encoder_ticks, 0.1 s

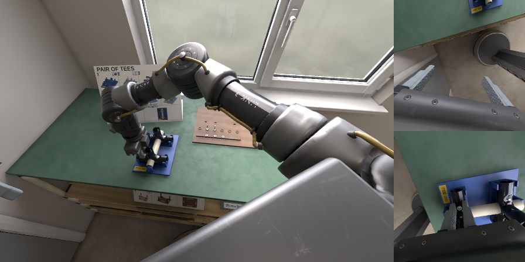R joints 93 -9 -117 71 -65 11 -69, 533 28 77, 0 0 -100, 87 -49 0, 15. L joints 136 42 -119 127 -73 28 -69, 420 291 334, 0 0 -100, -87 -50 0, 110. Torso joints 764. Base. Camera 119 -32 655, 57 -27 -77, -43 -90 0
3103,1941,717,2853,1313,2177,1268,15,3595,2529,697,3494,1214,2371,1257,110,764,0,0,2048

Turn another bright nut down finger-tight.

3127,1929,667,2871,1363,2207,1036,9,3595,2529,697,3494,1214,2371,1257,110,764,0,0,2048
